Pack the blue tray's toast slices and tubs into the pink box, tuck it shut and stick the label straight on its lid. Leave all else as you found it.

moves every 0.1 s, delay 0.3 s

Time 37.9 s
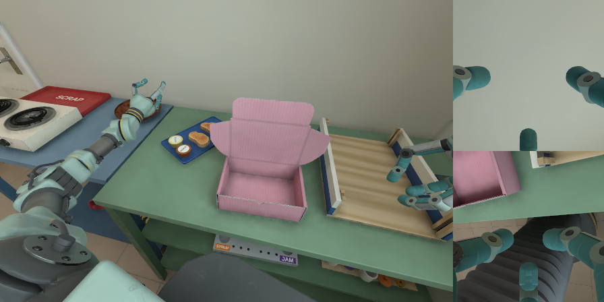C541 R583570304464591522553539425031t500476647i520512647m480512647e637535231 L429586441530484594420443516076t500546647i540477646m460477646e397589316 E528542

R504499496503493499500 L521510499480502524500e506482515
R502499497 L512507499478499521500e506475518
R500499498501499500500 L506506498476496518500e509474519
L500506495474494515500
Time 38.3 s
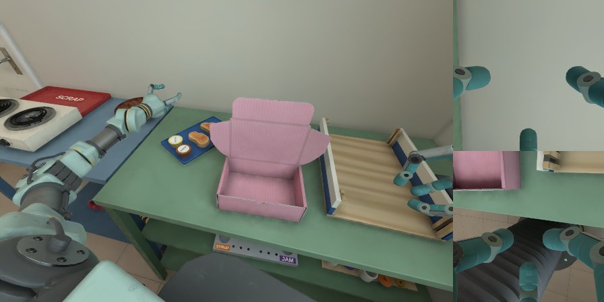C541 R586570303462590522565543437031t500476647i520512647m480512647e638536228 L440594441535516592443426535076t500546647i540477646m460477646e398585319 E528542

L497506491473493513500
L496506485472493511500
L497508481471494511500
L498510476470495510500
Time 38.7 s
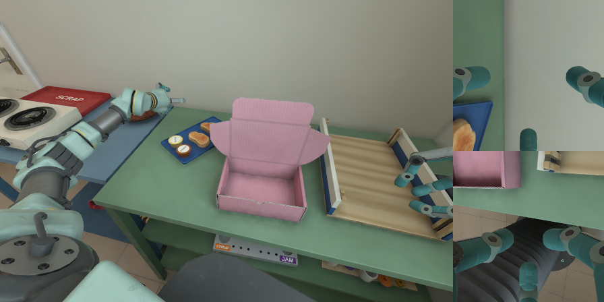C541 R586570302462590523566544438031t500476647i520512647m480512647e638536228 L441598440523550584455429555076t500546647i540477646m460477646e400576326 E528542

L499512473469496510500
L501513469470496510500
L503512467470496510500
L505512464471496510500
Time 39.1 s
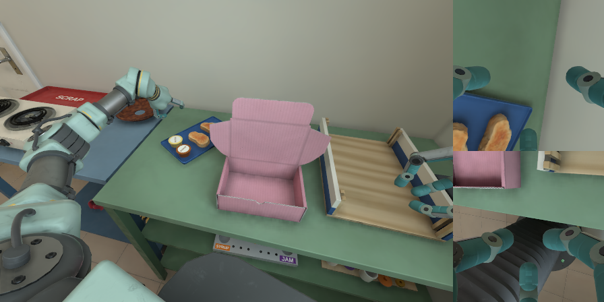C541 R586570302462590523566544438031t500476647i520512647m480512647e638536228 L439603432510579561459448575076t500546647i540477646m460477646e406568332 E528542

L507511463471497509500
L507510464473497509500
L507508468477497508500e528485513
L505505475483497506500e523487511
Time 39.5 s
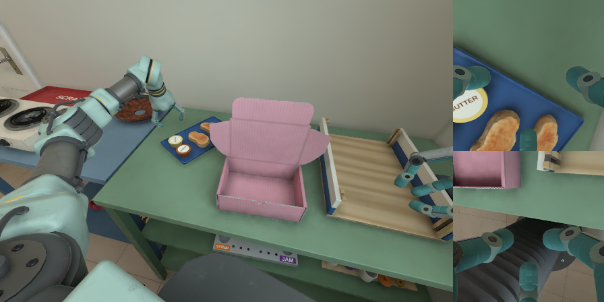C541 R586570302462590523566544438031t500476647i520512647m480512647e638536228 L440609420497596529460473588076t500546647i540477646m460477646e414561338 E528542

L503502483489498504500
L502500490494499502500
hold
hold
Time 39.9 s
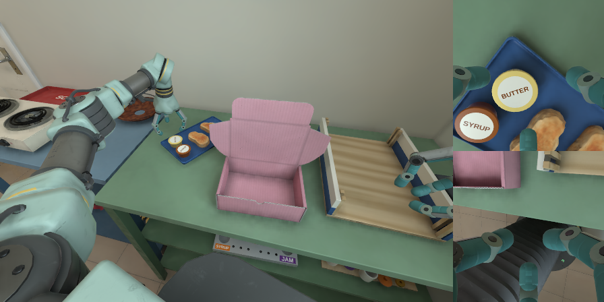C541 R585570302462590523566544438031t500476647i520512647m480512647e638536228 L442611410489599505459491591076t500546647i540477646m460477646e421557341 E528542

hold
hold
hold
R501498498 L500498497
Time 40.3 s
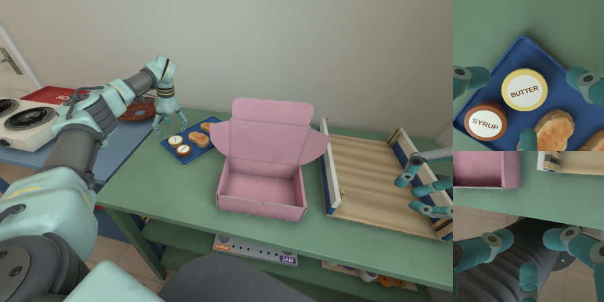C541 R585570302462590523566544438031t500476647i520512647m480512647e638536228 L442612409488599503459492591076t500546647i540477646m460477646e422556341 E528542

R501498497 L500497496
L500497497
hold
hold
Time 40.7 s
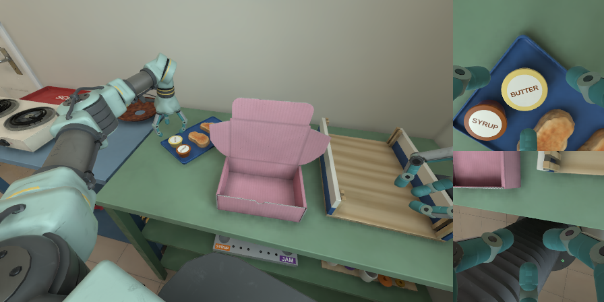C541 R586570302462590523565544438031t500476647i520512647m480512647e638536227 L442611408489599503459492591076t500546647i540477646m460477646e422556341 E528542

hold
L504504497499500500500
L507510496
L509519496
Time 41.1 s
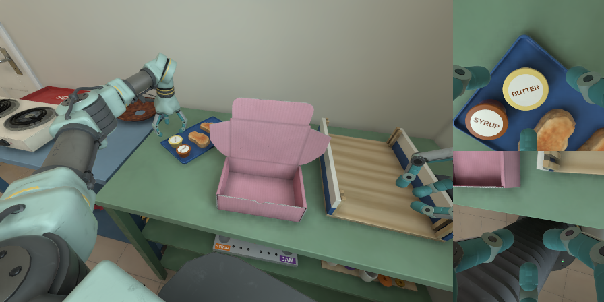C541 R586570302462590523566544438031t500476647i520512647m480512647e638536227 L442611409489599503459492591076t500546647i540477646m460477646e422556341 E528542

L509524496499500501500
L507526497
L504525498
L501519498
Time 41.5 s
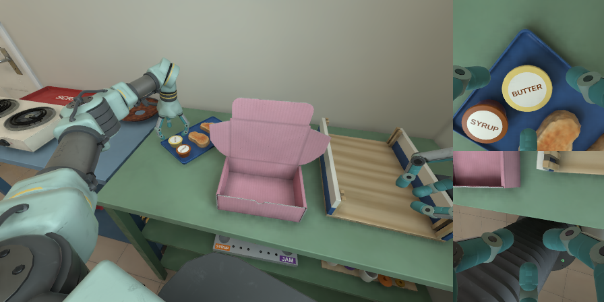C541 R586570302462590523565544438031t500476647i520512647m480512647e638536227 L445617408488599502459494591076t500546647i540477646m460477646e423560342 E528542

L500514498
R499498498 L499507498
hold
hold
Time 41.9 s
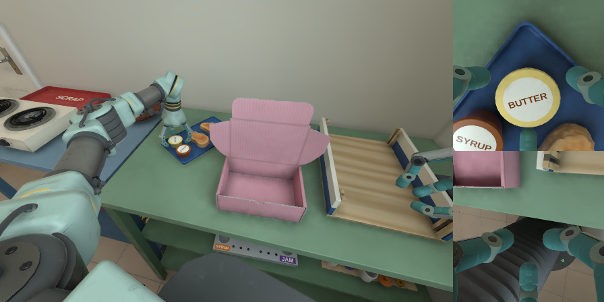C541 R586570302462590523566544438031t500476647i520512647m480512647e638536227 L446626407488599501459494591076t500546647i540477646m460477646e425564341 E528542

Lt500496500i497502501m503502501
Lt500495500i496503501m504503501
Lt500495500
Lt500495500i495503500m505503500
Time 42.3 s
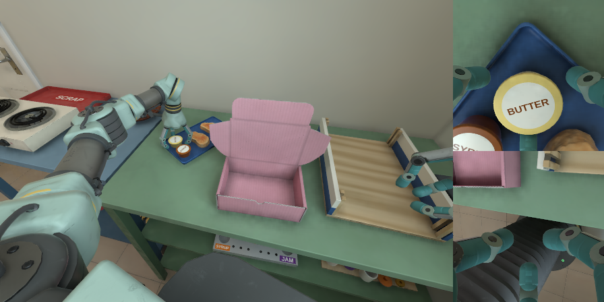C541 R586570302462590523565544438031t500476647i520512647m480512647e638536227 L446627408488599501459494591075t500545647i540477646m461477646e425564341 E528542

Lt500495500i495503500m505503500
Lt500495500i495503500m505503500
Lt500495500i495503500m505503500
Lt500495500i495503500m505503500
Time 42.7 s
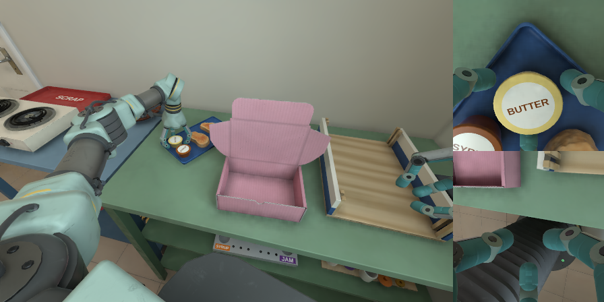C541 R586570302462590523565544438031t500476647i520512647m480512647e638536227 L446627408488599501459494591062t500538647i534481647m466481647e425564341 E528542

Lt500495500i495503500m505503500
Lt500499500i499500500m501500500
Lt500496499i494503498m505503498
Lt500493497i490505496m510505496
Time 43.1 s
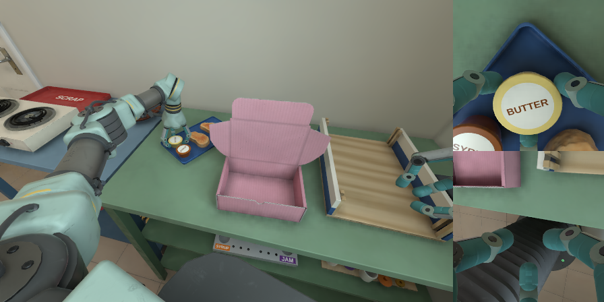C541 R586570302462590523566544438031t500476647i520512647m480512647e638536227 L446626408488599501459494591051t500533647i530483647m471483647e425564341 E528542

Lt500493498
L501494498m509505497
L501489498
L500481498
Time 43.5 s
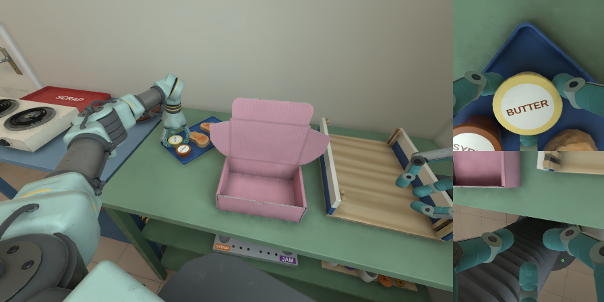C541 R586570302462590523566544438031t500476647i520512647m480512647e638536227 L446627408488599501459494591049t500532646i528484646m472484646e425564341 E528542

L500476498
L500473498
L500474498
L500482498
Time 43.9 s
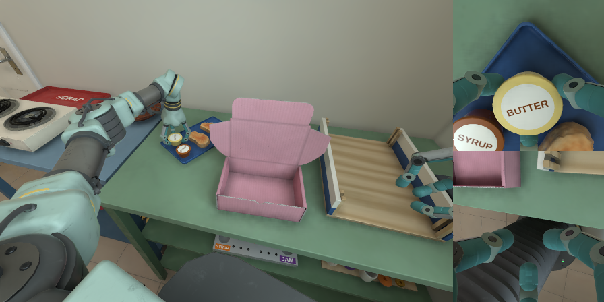C541 R586570302462590523566544438031t500476647i520512647m480512647e638536227 L446622407488599501459494591049t500532646i528484646m471484646e424562342 E528542

hold
hold
R500499499 L500498499
hold
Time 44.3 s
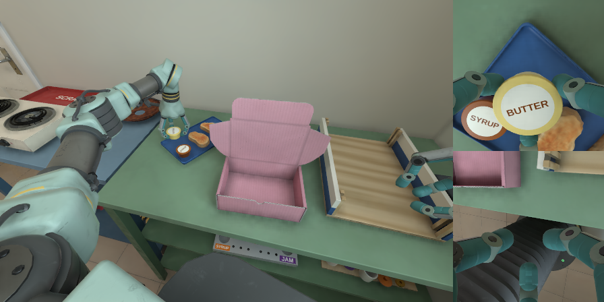C541 R586570302462590523566544438031t500476647i520512647m480512647e638536227 L446615407488599501459494591049t500532646i528484646m471484646e424558342 E528542

hold
L502497494500501499500
L505496488500503499500
L510494477501505499500
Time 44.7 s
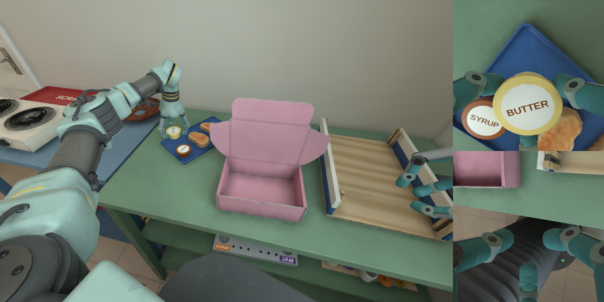C541 R586570302462590523565544438031t500476647i520512647m480512647e638536227 L446615408488599501459494591049t500532646i528484646m471484646e424558342 E528542

L516492467502507499500
L521490455502510499500
L525489447502512499500
L528488442502513499500
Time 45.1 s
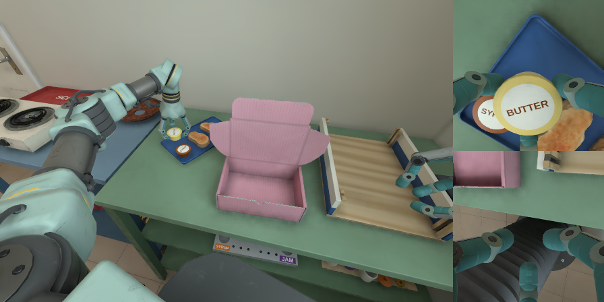C541 R586570302462590523566544438031t500476647i520512647m480512647e638536227 L449614401489599503464493593049t500532646i528484646m471484646e418558339 E528542

L530487441502514499500
L531487442502514499500
L533487443501514499500i492505498m509503497
L535487445501514500500
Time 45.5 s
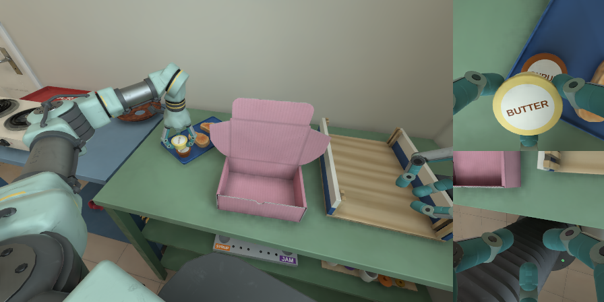C541 R586570302462590523565544438031t500476647i520512647m480512647e638536227 L459610382491599508479490597049t500532646i528484646m471484646e408558335 E528542

L538487447500514500500
L541489451500514501500
L544491456499513501500
L549493464499513501500
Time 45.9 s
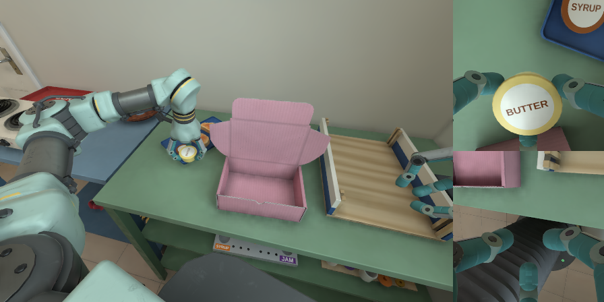C541 R586570302462590523566544438031t500476647i520512647m480512647e638536228 L471606363492599512496488599049t500532646i529484646m472483646e409557335 E528542

L554495472498514501500
L559499479498514501500
L562501485498514501500
L564502488498513501500i491504498m508505498
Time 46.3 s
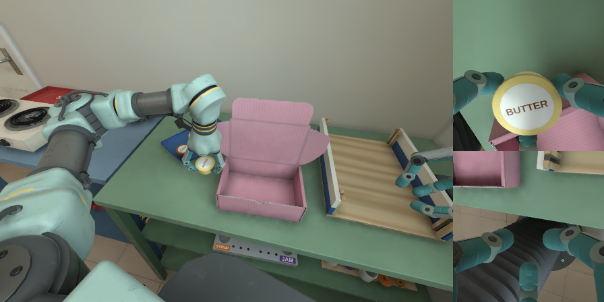C541 R586570302462590523565544438031t500476647i520512647m480512647e638536228 L489604349493599512513489598049t500532646i529484647m472483646e423556342 E528542

L563502489498513501500
L560504489499513501500
L556508490499512501500
L547515491499509501500
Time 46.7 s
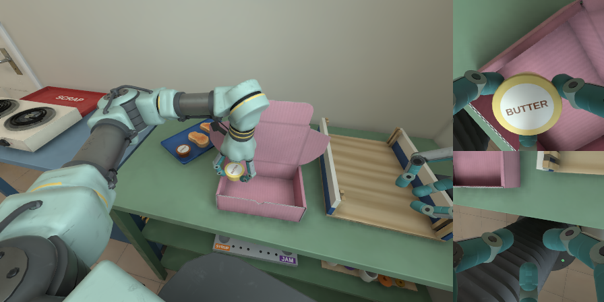C541 R586570302462590523565544438031t500476647i520512647m480512647e638536228 L512605345493599510530492595049t500532646i529484647m472484646e447556347 E528542

L537522493499506500500
L526530495500504499500
L518535496500502499500
L512535497
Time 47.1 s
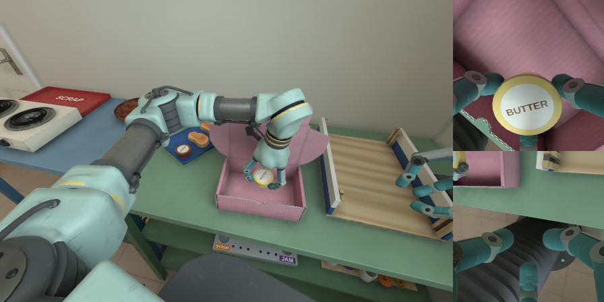C541 R585570302462590523565544438031t500476647i520512647m480512647e638536228 L530610342492599510541494591049t500532646i528484647m472484647e465558347 E528542

L508530498
L505521498e507510497
L503513498t500496499i493503498m507503498e505501499
L501506499t500499500i498501500m502501500e502498500
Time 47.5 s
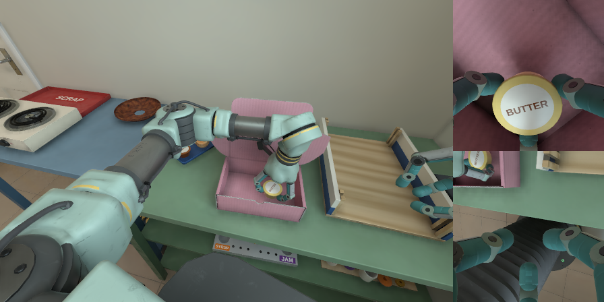C541 R585570302462590523565544438031t500476647i520512647m480512647e638536227 L536622341493599510543494590049t500532646i528484647m472484647e470566345 E528542

Lt500501500i501500500m499500500e501500500
Lt500502500i502499500m498499500
Lt500503500i503499500m497498500
Lt500504500i504498500m497498500
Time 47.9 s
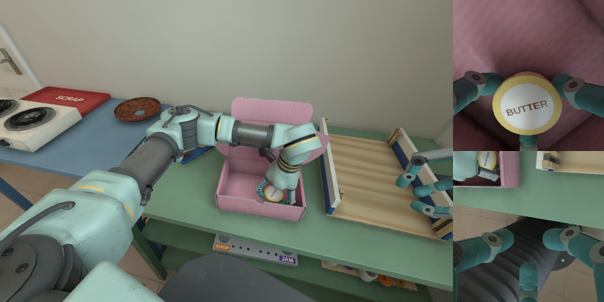C541 R586570302462590523565544438031t500476647i520512647m480512647e638536227 L537626341493599510543494590051t500532647i529483647m471483647e471566345 E528542

Lt500508500i507496500m494496500
Li505497500
hold
Lt500502500
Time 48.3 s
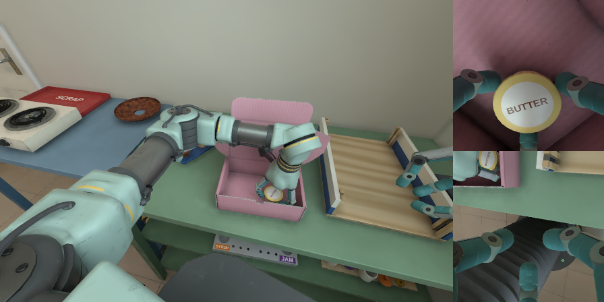C541 R586570302462590523565544438031t500476647i520512647m480512647e638536228 L537626341493599510543494590060t500538647i534481647m467481647e471566345 E528542

hold
hold
hold
hold
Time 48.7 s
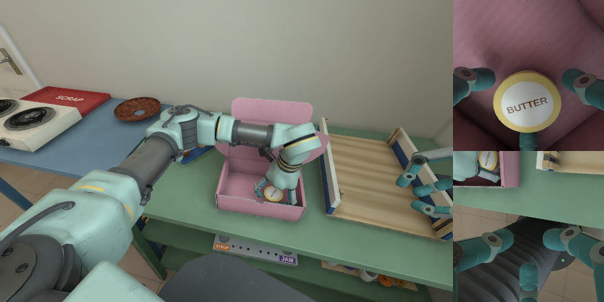C541 R586570302462590523565544438031t500476647i520512647m480512647e638536228 L537626341493599510543494590068t500542646i536479647m464479647e471566345 E528542

L497499500
hold
hold
hold
